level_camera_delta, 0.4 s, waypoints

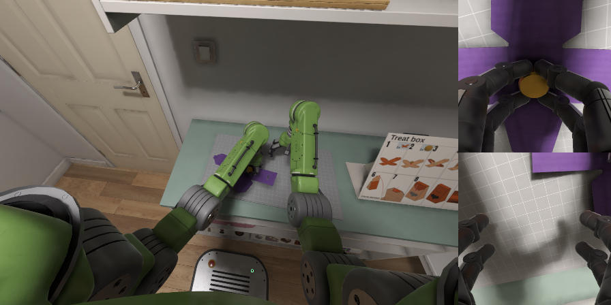R 250 625 433, 0 100 0, -89 0 45, 92, tips 18 -54 147, 18 54 147, -18 54 147, -18 -54 146. L 94 693 404, 0 100 0, -90 0 44, 1, tips 19 7 145, 18 -10 145, -18 -12 146, -18 11 146. Base. Camera 1516, 0 81 59, 100 0 0

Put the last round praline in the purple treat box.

R500500500t500500500i500500500m500500501r500500500 L500500500500500500526t500516502i500488502m500491501r500511501 B500500500
